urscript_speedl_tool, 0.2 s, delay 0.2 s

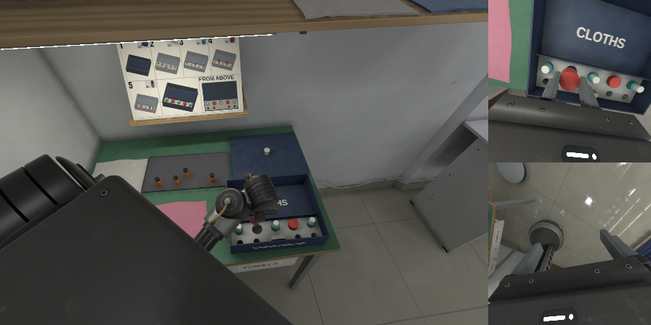R 621 421 -71, 0 100 0, 79 0 -61, 110. L 38 698 357, -3 98 20, 100 1 10, 35. Base. Head 38 50. Camera 830, 0 77 64, 100 0 0

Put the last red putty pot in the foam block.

speedl(in_tool([0.000, 0.000, 0.000, 0.00, 0.00, 0.00]), a=5) # right
rq_move(0) # right
speedl(in_tool([-0.016, 0.001, 0.071, 0.01, 0.00, 0.00]), a=5) # left
rq_move(187) # left
set_base([0.000, 0.000, 0.00])
set_head([0.00, 0.00])
